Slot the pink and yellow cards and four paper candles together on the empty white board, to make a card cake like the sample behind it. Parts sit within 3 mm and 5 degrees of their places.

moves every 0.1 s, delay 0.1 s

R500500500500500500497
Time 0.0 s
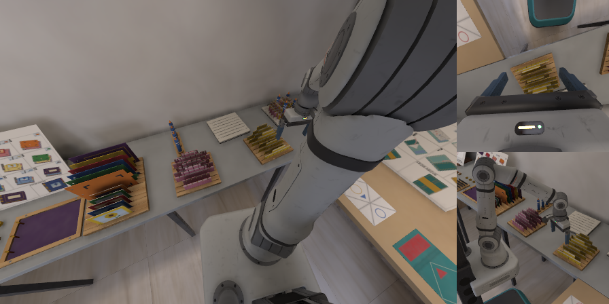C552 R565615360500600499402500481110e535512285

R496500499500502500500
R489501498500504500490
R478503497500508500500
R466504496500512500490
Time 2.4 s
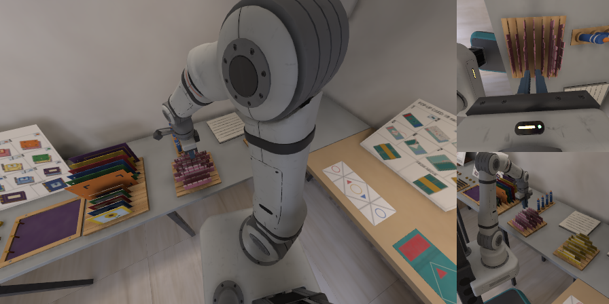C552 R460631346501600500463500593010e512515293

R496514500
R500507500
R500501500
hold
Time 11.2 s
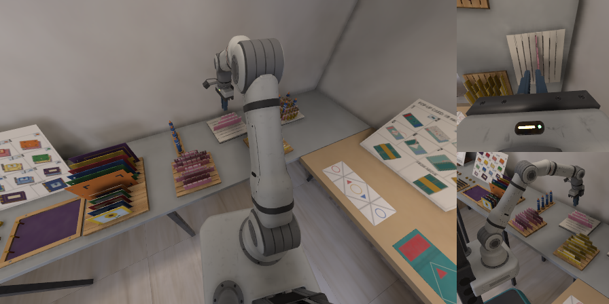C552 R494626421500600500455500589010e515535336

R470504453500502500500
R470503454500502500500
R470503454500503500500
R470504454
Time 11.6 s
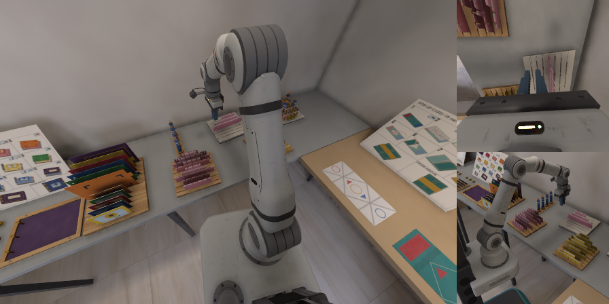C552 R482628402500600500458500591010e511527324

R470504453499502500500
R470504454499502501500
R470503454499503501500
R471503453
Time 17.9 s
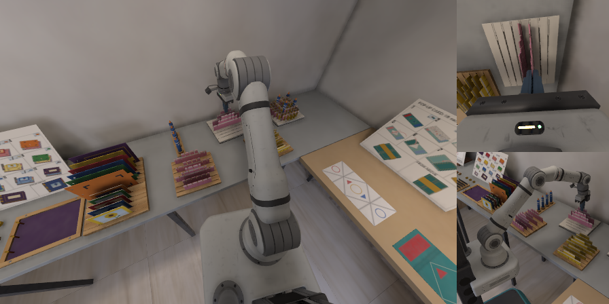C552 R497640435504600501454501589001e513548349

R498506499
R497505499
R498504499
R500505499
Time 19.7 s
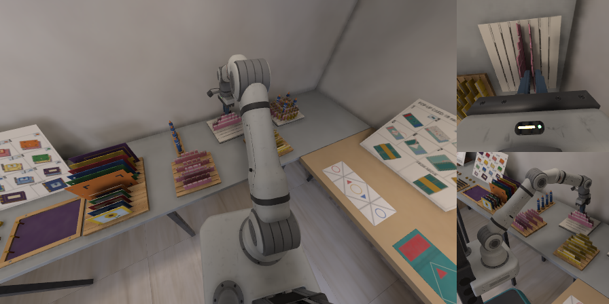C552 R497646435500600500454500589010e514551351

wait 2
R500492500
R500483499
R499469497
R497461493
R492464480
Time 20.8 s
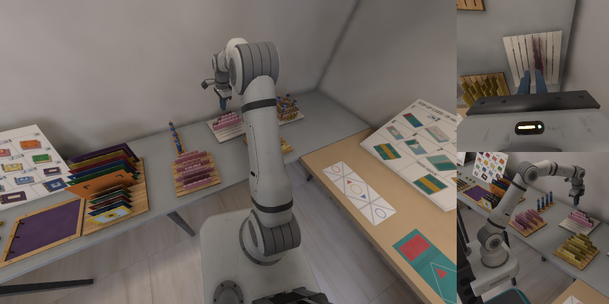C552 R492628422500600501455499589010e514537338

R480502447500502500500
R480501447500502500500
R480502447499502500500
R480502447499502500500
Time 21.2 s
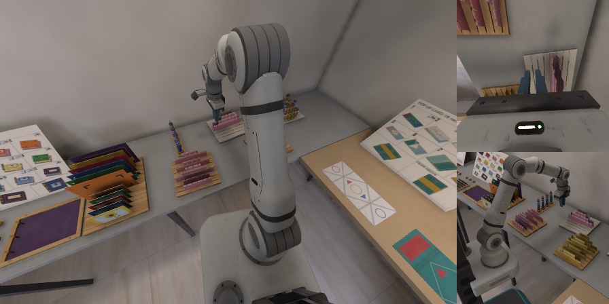C552 R484629401500600501458499591010e512527323

R480502447499502500500
R480501447499502500500
R480502447499502500500
R480502447500502501500
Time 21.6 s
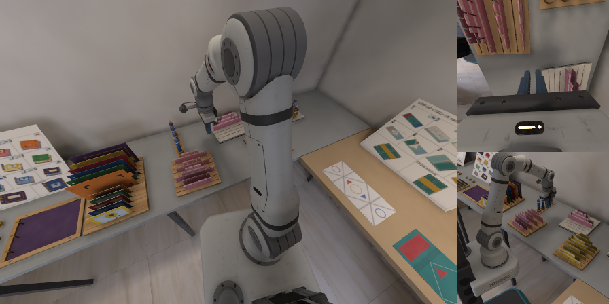C552 R476630379501600500460500592010e511520310

R480501446500502501500
R480501447499502500500
R480503448499502500500
R482507453499502500500
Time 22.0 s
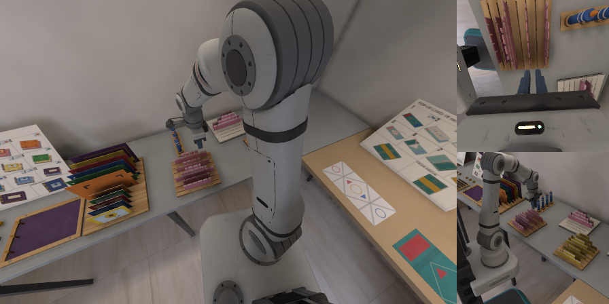C552 R468631358500600500463500593010e512516298

R485511459
R490515475499501501500
R495516489
R499511498
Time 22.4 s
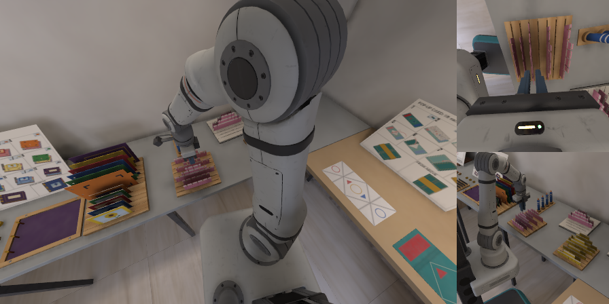C552 R462635342501600500465500594010e511515292

R500504500500500500500
hold
hold
R500504501
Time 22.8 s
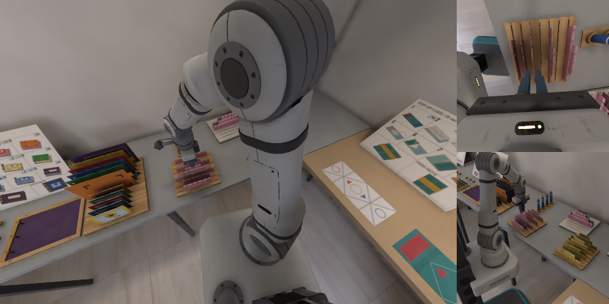C552 R461638341500600500465500594010e509516293

R500509500
R500514500
R500515500
R500513500
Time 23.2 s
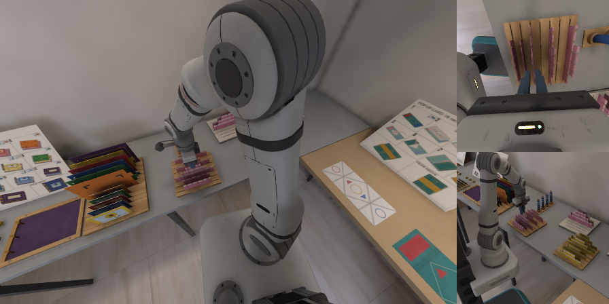C552 R461641341500600500465500594010e508516295

R500511500
hold
R500502500
hold
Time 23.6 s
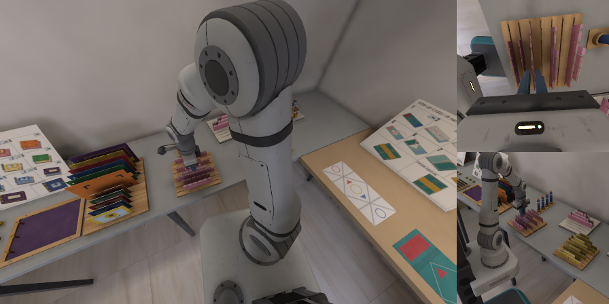C552 R461645341500600500465501594010e505517298

R500500500500500500490
hold
hold
hold
hold
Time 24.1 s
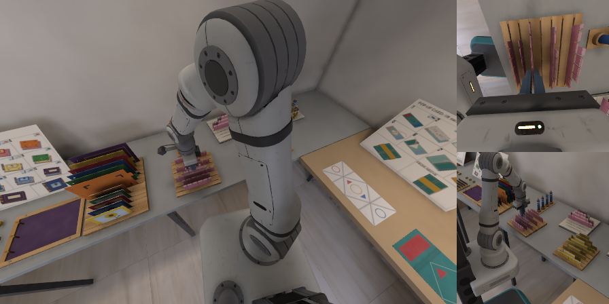C552 R461645341500600500465500594002e505518298

hold
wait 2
R500491500
R500481500
R500466500
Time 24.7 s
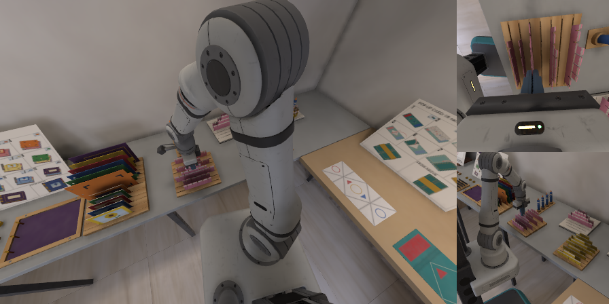C552 R461643341500600500465500594001e506517297

R501457502
R505454511
R511459522500499500500
R518474537500498499500
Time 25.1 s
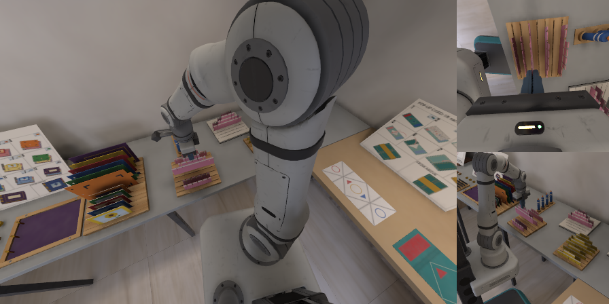C552 R463627344500600500465500594001e514514290

R523489548500498499500
R526499554500498499500
R527501554501498499500
R527501554501498499500
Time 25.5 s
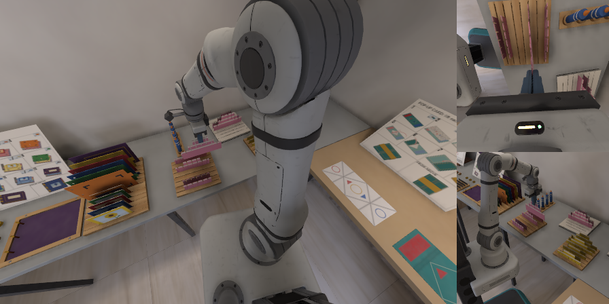C552 R471622360501600499463501593001e515515295

R527502554501497499500
R527503555501497499500
R527502555501498499500
R526501554501498498500
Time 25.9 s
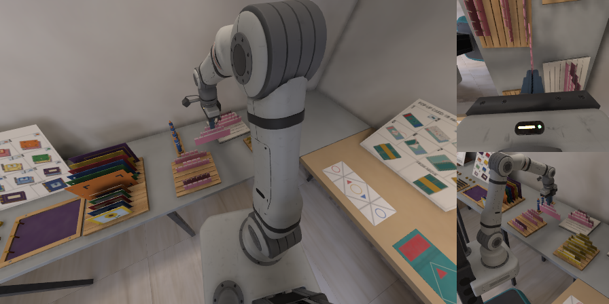C552 R483622384501600500459501591001e514519308

R526502555501497498500
R526502554
R527503554501498499500
R526507551501498499500
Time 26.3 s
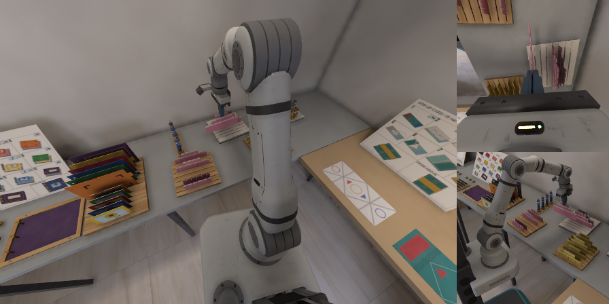C552 R493623406503600500457501590001e515526323

R523513547501498499500
R516526534501498500500
R510535520
R504534508
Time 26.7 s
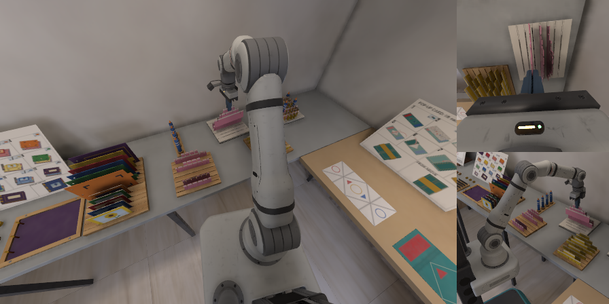C552 R502630423503600501454501589001e517535337

R501524503
R500512500
R499504499
hold
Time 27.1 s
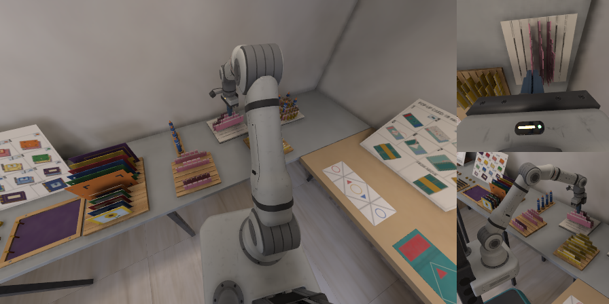C552 R502639424503600501454500589001e517539342

hold
R501503500
R501505500
R500507500
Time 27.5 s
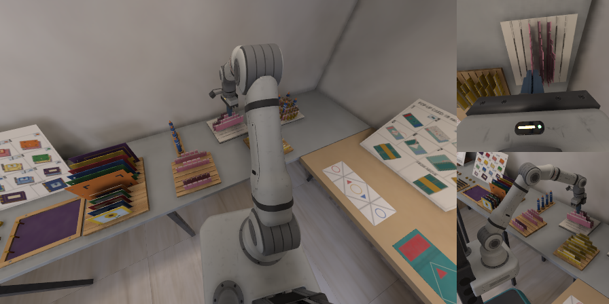C552 R502640424503600501454500589001e517540342

R499507499
R498506499
R498505499
R498505499
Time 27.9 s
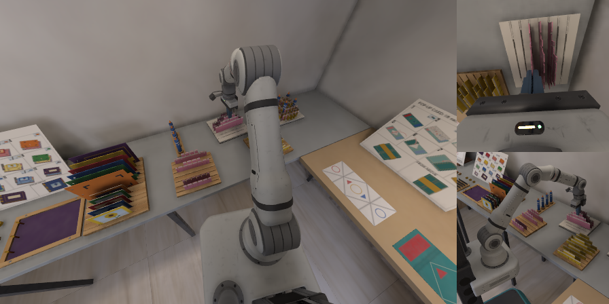C552 R502642424503600501454500589001e516540343

R499505499
R500504500
R501504500499500502500
R502504501499500503500
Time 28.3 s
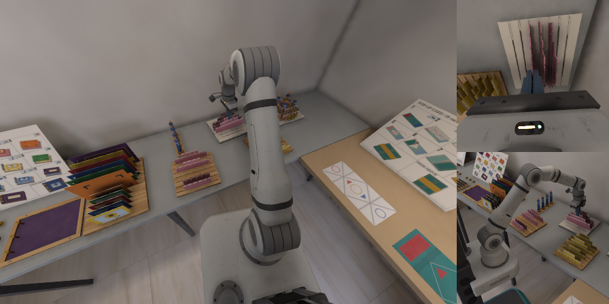C552 R502644424504600501454500589001e516541343

R502504501498500503500
hold
hold
hold
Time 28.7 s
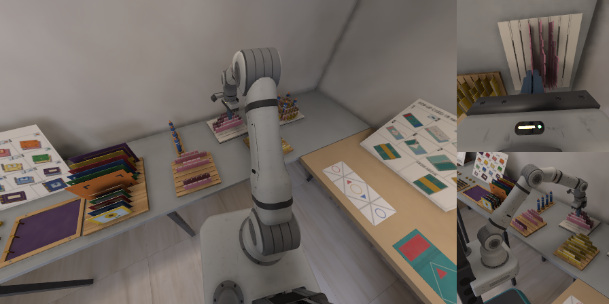C552 R502645424500600499454501589001e517542345

R500501500500500500510
R500501500500500500509
hold
hold
hold
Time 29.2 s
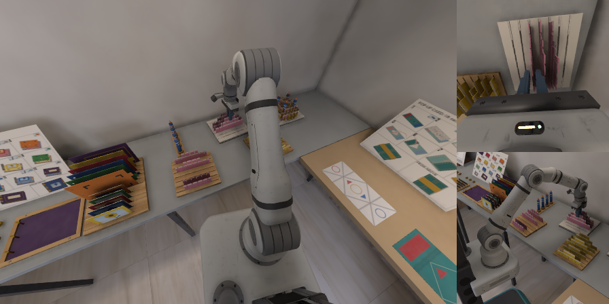C552 R502646424500600499454501589010e517542345

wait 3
R500492499
R500482499
R498469498
R495462494
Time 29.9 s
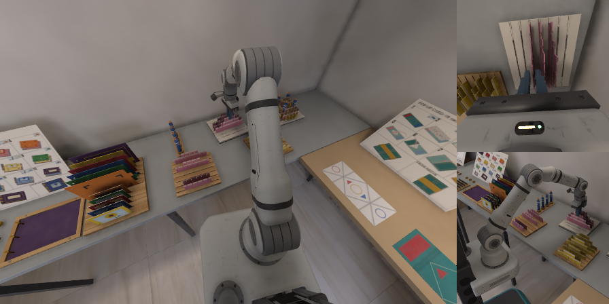C552 R502642424500600499454501589010e517541343

R485466482500501500500
R474477470500502500500
R467492461500503500500
R464502458
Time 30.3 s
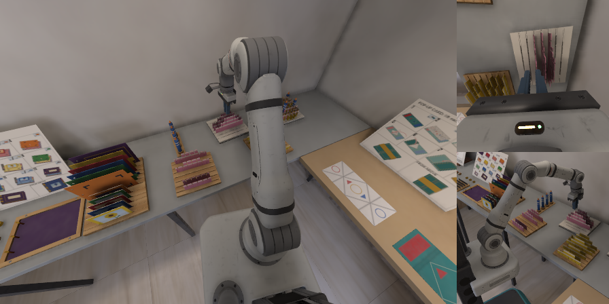C552 R497630418500600500455500589010e516534335

R464507457500502500500
R463508457500503500500
R464508457499503501500
R464507457499503501500
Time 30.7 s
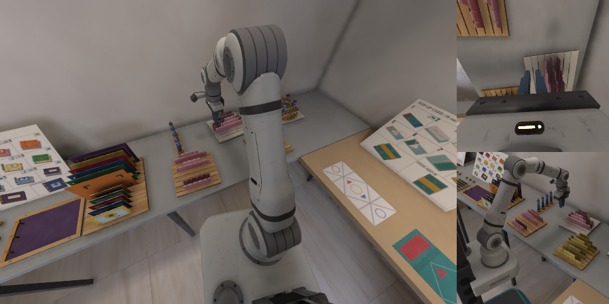C552 R482632401501600500458500591010e511528325

R464507457
R463507457500502500500
R463507457500503500500
R464508458499503500500
